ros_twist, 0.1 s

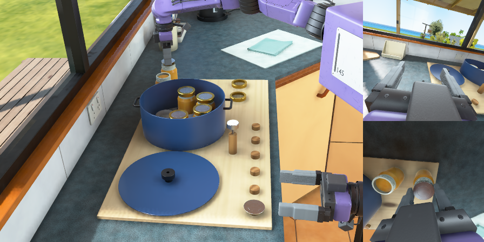R 475 -690 127, 0 0 -100, -20 -98 0, 54. L 496 289 211, 87 -49 0, -49 -87 0, 94. Base. Camera 876 905 817, -23 -83 -51, -95 30 -6

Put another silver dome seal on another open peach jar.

right_twist: {linear: {x: 0.001, y: -0.001, z: -0.006}, angular: {x: 0.00, y: 0.00, z: 0.00}}
right_gripper: {position: 0.042}
left_twist: {linear: {x: 0.000, y: 0.000, z: 0.000}, angular: {x: 0.00, y: 0.00, z: 0.00}}
left_gripper: {position: 0.094}
cmd_vel: {linear: {x: 0.000, y: 0.000}, angular: {z: 0.00}}
